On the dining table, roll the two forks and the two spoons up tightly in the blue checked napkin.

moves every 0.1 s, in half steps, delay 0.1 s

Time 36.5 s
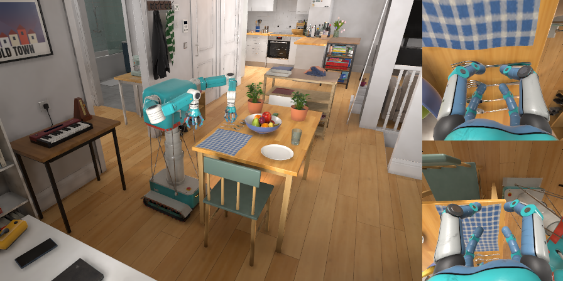C527 R476685661500600500473500596055t500466623i534500623m500534623r466500623e423644614 L543716757500600500404500473038t500526623i526500623m500474623r474500623e546649829

R500498500
R500496500500500500500
hold
L499502502
R499498502 L501528498
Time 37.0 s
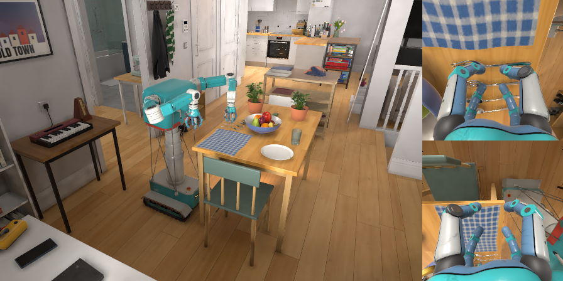C527 R475685661500600500472500596055t500466623i534500623m500534623r466500623e422644614 L543716757500600500404500473038t500526623i526500623m500474623r474500623e546649829

L504556497
L504560497
L500552500
L498538499
L499526502
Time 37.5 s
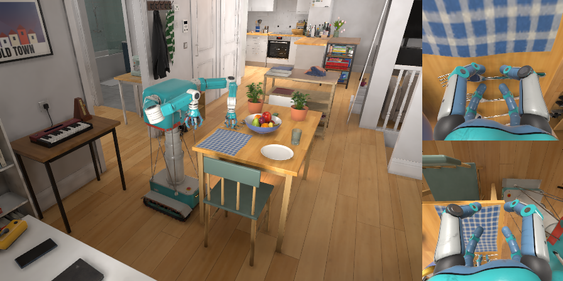C527 R475685661500600500472500596055t500466623i534500623m500534623r466500623e422644614 L544730756500600500404500473038t500526623i526500623m500474623r474500623e547656827

L500512500
hold
hold
L499498502
L498490504t500496500i496500500m500504500r503500500
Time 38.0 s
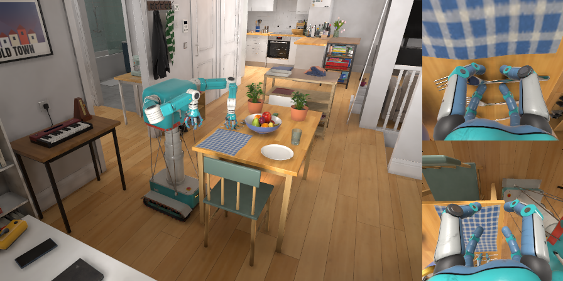C527 R475685661500600500472500596055t500466623i534500623m500534623r466500623e422644614 L544731756500600500404500473038t500526623i526500623m500474623r474500623e547657826

L498488504t500488500i488500500m500512500r511500500
Lt500488500i488500500r512500500
Lt500488500i487500500m500512500r512500500
Lt500495500i494500500m500506500r506500500
Lt500496500i495500500m500506500r506500500
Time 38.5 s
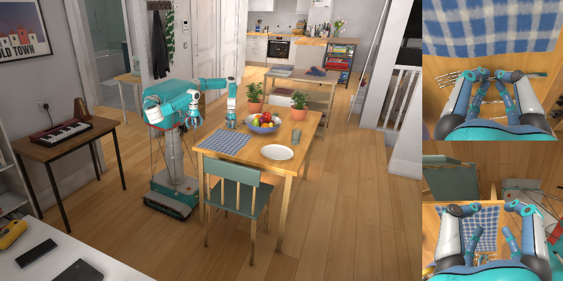C527 R476685661500600500472500596055t500466623i534500623m500534623r466500623e422644614 L544730757500600500404500473013t500513624i514500624m500486624r485500623e547657827

Lt500497498i496500497m500504497r504500498
Lt500494496i492500495m500509495r508500495
L497494501
L496482503i494500497m500507496r505500497
L494470503i495500498m500506497r505500498
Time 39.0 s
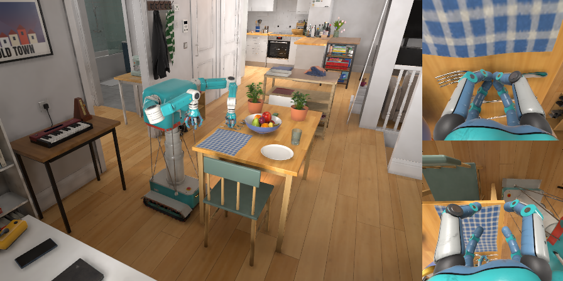C527 R476685661500600500472500596055t500466623i534500623m500534623r466500623e422644614 L544729757500600500404500474005t500509621i509500621m500490622r490500621e547656827

L486462509
L480462512
L484474509
hold
hold
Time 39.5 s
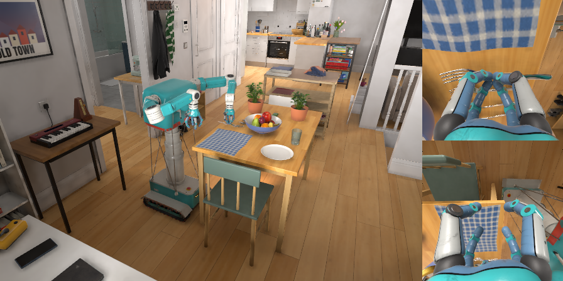C527 R475685661500600500472500596055t500466623i534500623m500534623r466500623e422644614 L540722759500600500404500473004t500509621i509500621m500491621r491500621e546652830

hold
L481486476500484500500
L463476451500466500500e513492450
Re499492502 L460474435500452500500
L463478433500442500500
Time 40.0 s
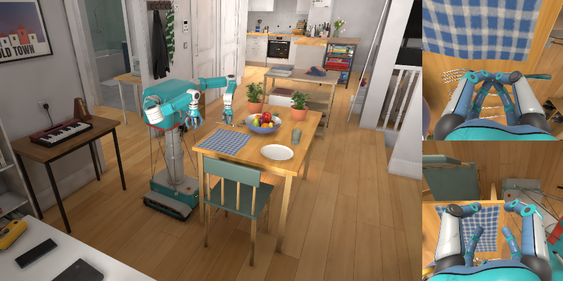C527 R475685661500600500472500596055t500466623i534500623m500534623r466500623e422644614 L535718750500600500412500453004t500509621i509500621m500491621r491500621e548651820

L468484429500438500500
L471488423499436502500
L476490422499434502500
L480494423500436500500
L483498425500436500500
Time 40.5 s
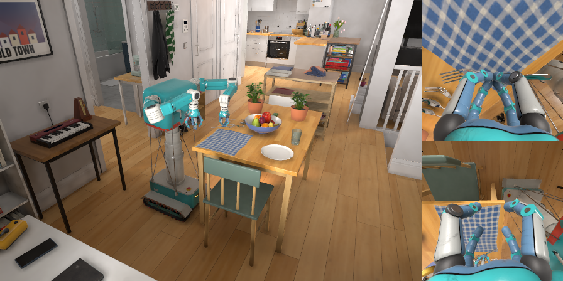C527 R476685661500600500472500596055t500466623i534500623m500534623r466500623e422643614 L528716731500600500449500414004t500509621i509500621m500491621r491500621e549652803

L486502429500436500500
L490506434500434500500
L493508442498436499500
L493512444498438499500
L496520452500446500500
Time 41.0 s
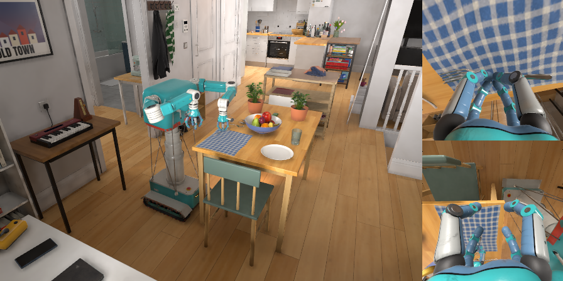C527 R475685661500600500472500596055t500466623i534500623m500534623r466500623e422643614 L525718713500600500507500400004t500509621i509500621m500491621r491500621e545655784

L497532458500466500500
L499540468
L500536479
L500528491
L498516499
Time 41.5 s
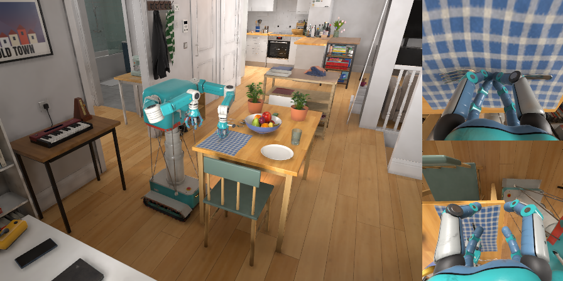C527 R476685661500600500472500596055t500466623i534500623m500534623r466500623e422643614 L525727704500600500527500404004t500509621i509500621m500491621r491500621e541661774

L499504502
hold
hold
Lt500499500i497500499m500502499r503500498
Lt500504500i503500500m500497500r497500499
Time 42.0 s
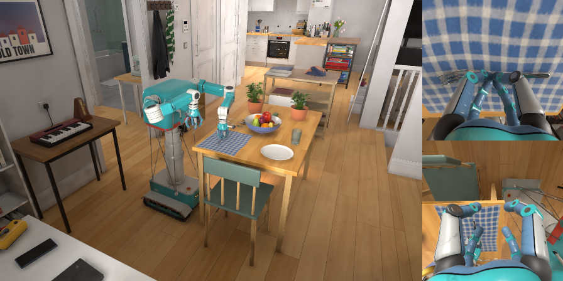C527 R475685661500600500472500596055t500466623i534500623m500534623r466500623e422643614 L525729704501600500527500404004t500509621i508500621m500491621r491500622e541662774

Lt500510502i510500502m500490502r491500501
Lt500511502i512500502m500488502r489500502
Li511500502r491500502
Lt500504500i506500501
hold
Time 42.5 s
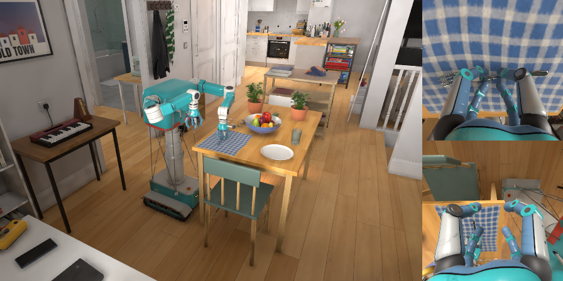C527 R475685661500600500472500596055t500466623i534500623m500534623r466500623e422643614 L525729704500600500527500404025t500520623i519500623m500481623r481500623e541662774

hold
L496482503
L494458506
L494440520500506500500t500505500i505500500m500495500r495500500
L497438544500516500500
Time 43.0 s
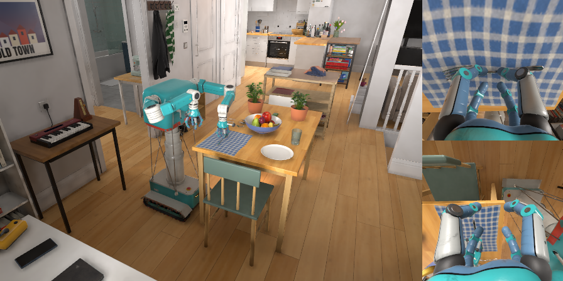C527 R475685661500600500472500596055t500466623i534500623m500534623r466500623e422643614 L524722705500600500525500403029t500521623i521500623m500479623r479500623e542658776

L502450564500534500500
L509466573500552500500
L515480578500564500500
L522488586500568500500
L531490596501568498500
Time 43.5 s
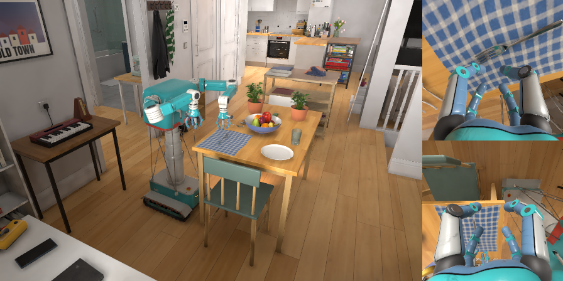C527 R475685661500600500472500596055t500466623i534500623m500534623r466500623e422643614 L527714723500600499483499401037t500525623i525500623m500475623r475500623e547653791

L535494600501566498500e507484606
L540498600500566500500
L542502599500568500500
L544506596501568498500
L543508586501568498500
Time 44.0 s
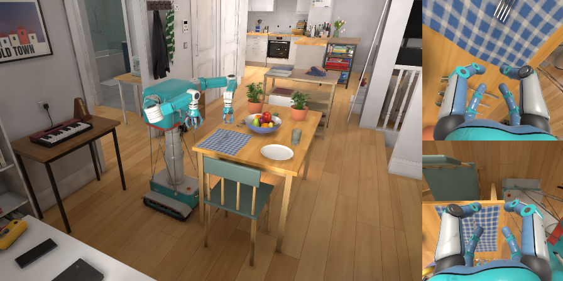C527 R476685661500600500472500596055t500466623i534500623m500534623r466500623e421643614 L538714750500600499428499431037t500525623i525500623m500474623r475500623e548650819

L542512579503562499500
L541518572502554501500
L537528558500538500500
L532540542500518500500
L521544525
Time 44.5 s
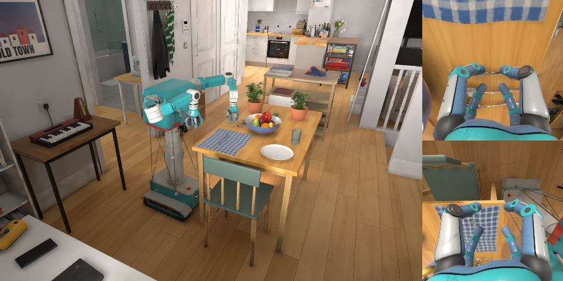C527 R475685661500600500472500596055t500466623i534500623m500534623r466500623e421643614 L550722770500600499404500471037t500525623i525500623m500474623r475500623e542651840

L510542512e501514498
L503528504
L500510500
hold
hold
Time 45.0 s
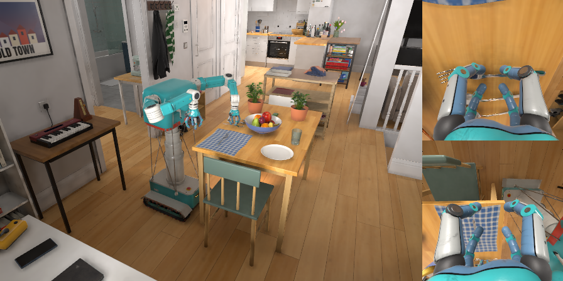C527 R475685661500600500472500596055t500466623i534500623m500534623r466500623e421643614 L551728771500600500404500471037t500525623i525500623m500474623r475500623e542653840

L496502498
L494508494t500496500i495500500m500504500r505500500
Lt500489500i488500500m500512500r512500500
L498500499t500489500i487500500r512500500
Lt500488500i488500500m500512500r512500500
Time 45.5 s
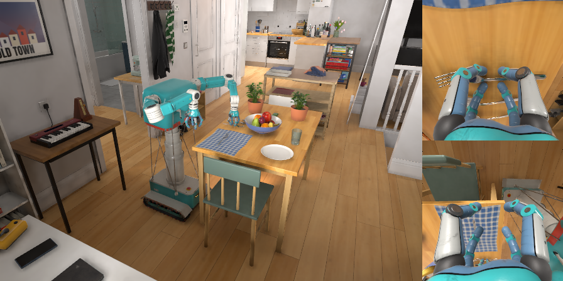C527 R475685661500600500472500596055t500466623i534500623m500534623r466500623e421643614 L551730770500600500404500471026t500519623i520500624m500480624r480500624e542654839

Lt500497499i494500498m500505498r506500498
Lt500494497i490500495m500509495r510500495
Lt500499500i497500499m500502499r503500499
Lt500496499i493500497m500506498r506500497
L497496501t500496499i492500497m500507498r507500497
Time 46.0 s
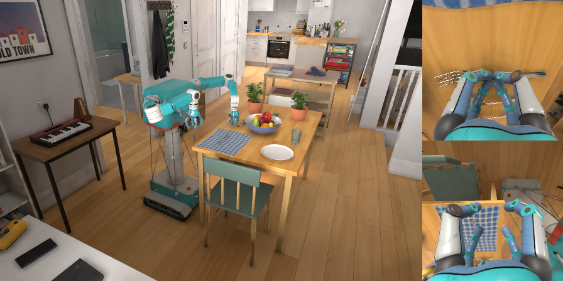C527 R475685661500600500472500596055t500466623i534500623m500534623r466500623e421643614 L551730770500600500404500471008t500511622i510500623m500489622r490500622e542654839

L497486501
L494472503
L487462507
L483460511
L486472509
